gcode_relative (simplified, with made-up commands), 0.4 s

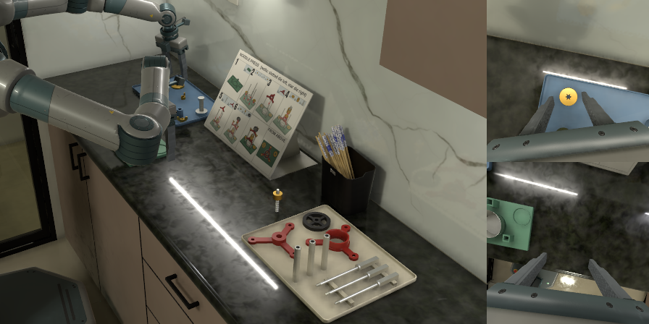R 523 -197 137, 0 0 -100, 26 -97 0, 105. L 780 477 58, 15 8 -99, 50 -87 0, 69. Base. Camera 96 -1877 1140, 33 79 -52, 93 -37 1

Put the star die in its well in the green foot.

T2 G91 G1 X0.3 Y0.3 Z-1.5
